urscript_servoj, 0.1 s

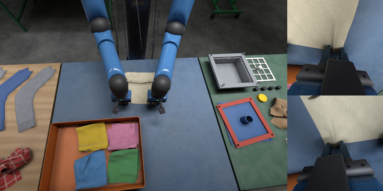R joints -20 14 80 0 -94 -160, 495 -66 13, 0 0 -100, 1 100 0, 31. L joints -14 11 84 0 -95 -166, 491 109 13, 0 0 -100, 1 100 0, 31. Torso joints 730. Base. Camera 738 10 704, -39 5 -92, 0 100 6
servoj([-0.3461, 0.2384, 1.4045, -0.0013, -1.6426, -2.7861]) # right
rq_move(170) # right
servoj([-0.2529, 0.1904, 1.4694, -0.0006, -1.6575, -2.8969]) # left
rq_move(172) # left
set_torso([0.730])
set_base([0.000, 0.000, 0.0000])

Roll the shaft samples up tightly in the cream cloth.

servoj([-0.3474, 0.2417, 1.3938, -0.0012, -1.6353, -2.7848]) # right
rq_move(183) # right
servoj([-0.2556, 0.1936, 1.4557, -0.0013, -1.6506, -2.8938]) # left
rq_move(182) # left
